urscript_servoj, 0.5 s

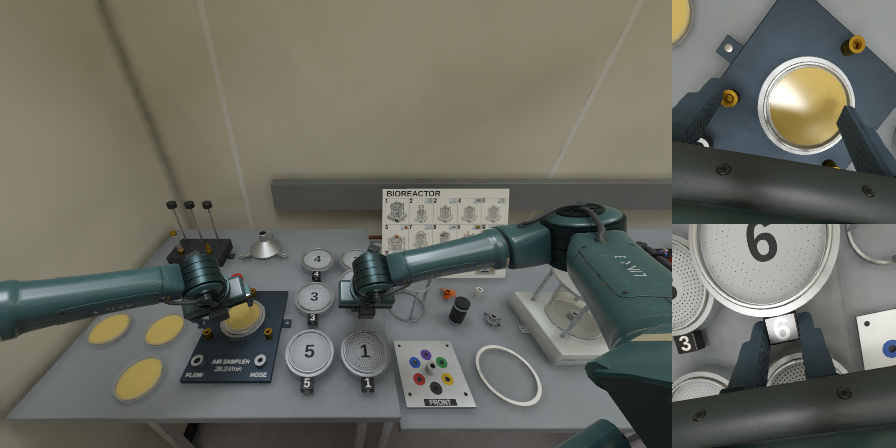R joints 80 49 -105 116 -131 74 97, 455 -217 73, 37 -13 -92, -34 -94 -1, 25. L joints 88 23 -112 90 -119 63 85, 550 88 79, 41 3 -91, 10 -100 1, 100. Torso joints 486. Base. Camera 113 -31 573, 78 -28 -56, -34 -94 0
servoj([1.3906, 0.8607, -1.8296, 2.0232, -2.2815, 1.2908, 1.6890]) # right
rq_move(196) # right
servoj([1.5344, 0.3972, -1.9486, 1.5742, -2.0716, 1.0909, 1.4912]) # left
rq_move(22) # left
set_torso([0.486])
set_base([0.000, 0.000, 0.0000])

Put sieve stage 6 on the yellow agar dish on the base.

servoj([1.4275, 0.5153, -1.7707, 1.8776, -2.1786, 1.4295, 1.8080]) # right
rq_move(220) # right
servoj([1.6059, 0.7481, -2.0318, 1.8271, -2.1242, 1.0176, 1.4165]) # left
set_torso([0.484])
